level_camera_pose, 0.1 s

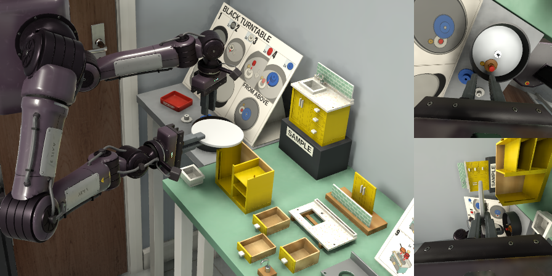R 11 980 1432, 76 11 64, -8 99 -7, 7. L 38 1075 1733, 0 100 0, -60 0 -80, 24. Base. Camera 1154, 2 56 83, 100 -3 0
R503745608576511564492599493007 L510769683500600500440500420024 B500500500

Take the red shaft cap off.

R503745608576511564492599493000 L510772678500600500440500420024
